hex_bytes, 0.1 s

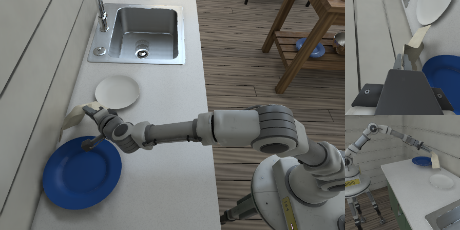R -252 628 429, -66 42 62, 30 91 -30, 6. Camera 835, 4 83 56, 100 -4 0

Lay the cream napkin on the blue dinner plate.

7E58A178283E8B87B5FFD
